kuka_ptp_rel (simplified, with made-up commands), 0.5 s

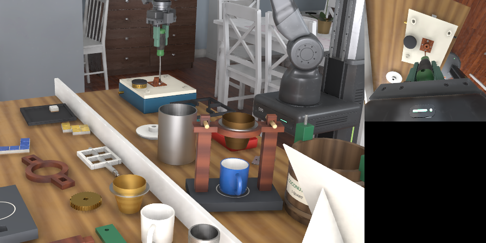R joints 35 34 77 0 69 -146, 443 -354 1016, 0 0 -100, -94 -35 0, 33. Torso joints 453. Base. Camera 1314 1323 1403, -47 -81 -34, -87 49 4

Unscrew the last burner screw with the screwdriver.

PTP_REL {A1 0.22, A2 0.51, A3 -0.74, A4 0.17, A5 0.69, A6 62.08}
GRIP(23.0)
